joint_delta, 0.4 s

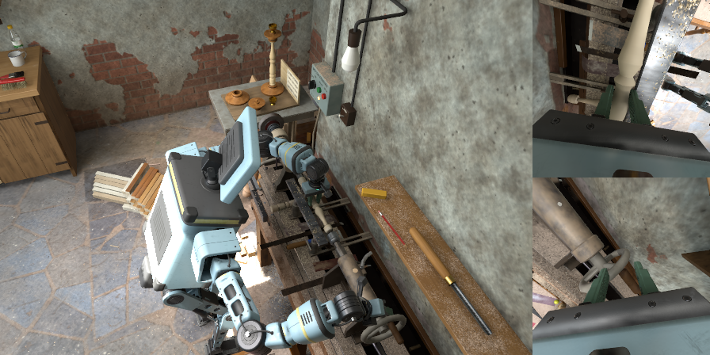R joints 101 90 -48 85 92 -74 -74, 499 -641 1158, 70 1 -71, 67 -36 65, 45. L joints 123 1 -83 69 94 -99 -22, 531 -42 1039, 1 0 -100, -100 1 -1, 27. Torso joints 416. Base. Camera -53 -1105 2450, 22 65 -72, 94 -33 -1

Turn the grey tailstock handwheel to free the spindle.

R492485512368531495204500 L500500500500501499500473 B500500500
